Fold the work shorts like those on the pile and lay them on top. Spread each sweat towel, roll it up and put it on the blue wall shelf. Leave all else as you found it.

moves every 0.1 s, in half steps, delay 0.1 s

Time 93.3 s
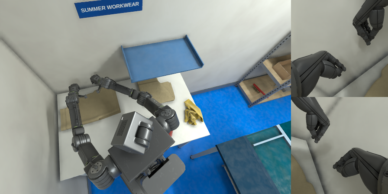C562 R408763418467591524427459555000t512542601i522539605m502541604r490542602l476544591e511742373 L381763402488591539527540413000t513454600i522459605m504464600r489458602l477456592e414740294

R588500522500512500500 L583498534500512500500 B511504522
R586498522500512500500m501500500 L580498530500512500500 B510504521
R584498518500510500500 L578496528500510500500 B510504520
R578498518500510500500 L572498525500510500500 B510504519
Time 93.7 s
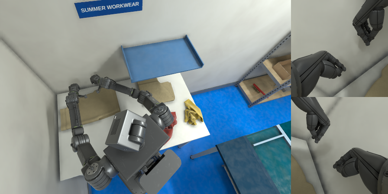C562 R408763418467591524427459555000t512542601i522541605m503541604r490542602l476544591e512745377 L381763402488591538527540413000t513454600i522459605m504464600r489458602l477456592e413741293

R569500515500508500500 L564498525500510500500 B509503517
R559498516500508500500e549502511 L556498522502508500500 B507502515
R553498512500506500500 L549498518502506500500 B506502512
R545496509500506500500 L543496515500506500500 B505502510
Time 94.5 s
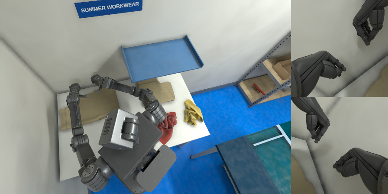C562 R409763419467591524427459555000t512542601i522541605m503541604r490542602l476544591e514747382 L382763403488591539527540412000t513454600i522459605m504464600r489458602l477456592e413742294

hold
hold
R500498498
hold
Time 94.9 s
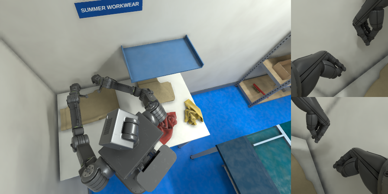C562 R410763419468591524427460555000t512542601i522541605m503541604r490542602l476544591e514747382 L383763403488591539526541412000t513454600i522459605m504464600r489458602l477456592e413742294

Rm499500501
hold
hold
Rm500501500
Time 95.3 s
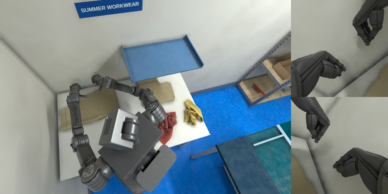C562 R410763419468591524427460555000t512542601i522541605m503541605r490542602l476544591e514747382 L382763403488591539526541412000t513454600i522459605m504464600r489458602l477456592e413742294

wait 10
Rm501500500
hold
hold
hold
hold
R498508494502496498500t496493502i500503501m500503501r499503500l500502501 L507506487500494498500t496508503i500498501m499492504r500497500l499498500
R493520490502494496500t496481503i501512502m499514502r499514501l498511502 L514514475500488494500t495521505i501489503m499482505r500491501l498489502
R485536487503488492500t496468503i502525502m499524502r500523501l499522502 L525528458499480488500t495534504i501477502m498473504r500476501l499477501
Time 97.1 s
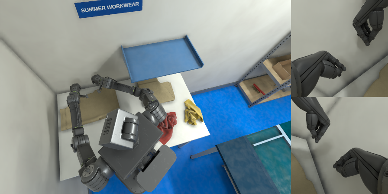C562 R410764418468592524426460554000t511538602i522544606m503544605r489546603l476547592e514747382 L383764402488592538529540413000t513456601i523456606m503461601r489455602l476453593e414743293

R481548483503484490500t497467502i500527500m499524501r500524500l500523500 L530536448499474484500t495536503i500472500m498471503r500475500l501478500e519548459
R479556481505480488500t500479500i498521499m501515499r501515499 L534542439501468482500t499523500i499479499m501482500l501485499e512546449
R477560482505478488500t501491499i497511497m501509498r500509499l502509498 L536542437501466482500t501511499i499486498m501489500r500491499l502491498e504540446
R477558482505478486500t502497500m501505499 L540542439501466482500t502504499i498496498l501495499e508536449
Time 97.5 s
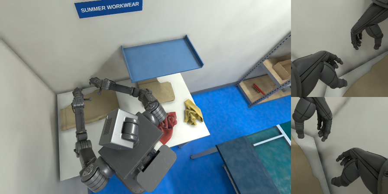C562 R406773416472593523418464545050t509507604i521570607m503568606r489570603l476570592e512747381 L389770393491593537547537419049t509492604i522429607m503431604r489430603l476430593e416752285

R479554481505476484500t502500500i498501499l501503499 L540542439499466480500i497500499e509534453
R481548483505476484500 L538542441499466480500t502501500e513530459
R483542485505474484500 L538540441499468480500e521532462
R485538485505474484500 L536538443499466482500t501500501i499500500e523528464
